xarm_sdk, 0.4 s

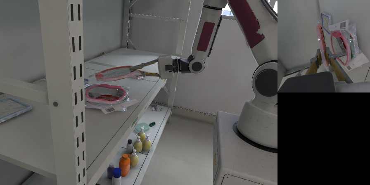R 525 -232 150, 95 16 -26, -25 -5 -97, 15. Camera 237 609 430, 27 -88 -40, -94 -32 9
arm.set_servo_cartesian([524.9, -232.2, 150.3, -104.9, -0.2, -80.2])
arm.set_gripper_position(87)

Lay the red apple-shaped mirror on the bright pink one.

arm.set_servo_cartesian([550.5, -193.3, 116.3, -106.0, -0.1, -74.5])
arm.set_gripper_position(0)
